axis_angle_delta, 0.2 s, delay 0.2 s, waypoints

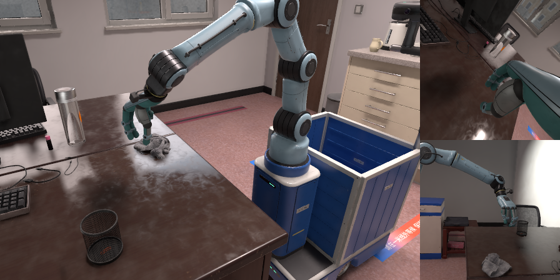R 890 -30 163, 1 -3 -100, 34 -94 3, 42, tips 18 26 148, 28 86 149, 8 86 149, -12 48 78, -25 46 71. Camera 1109 771 558, -46 -77 -45, -86 51 0

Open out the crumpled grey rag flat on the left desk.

position: -6.7 -8.8 0.2; rotation: 0.00 0.01 1.00 1.0; gripper: 3.2; thumb: 0.0 0.3 0.0; index: 0.0 -0.3 0.0; middle: 0.0 -0.3 -0.1; ring: 0.1 0.0 0.0; little: 0.0 0.0 0.1
